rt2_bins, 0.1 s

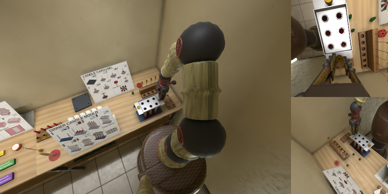R 417 -156 1020, 1 0 -100, 99 -13 1, 25. Base. Camera 37 161 1846, 45 -21 -87, -43 -90 0

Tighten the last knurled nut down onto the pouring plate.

0 127 128 128 128 127 83 218 128 128 128
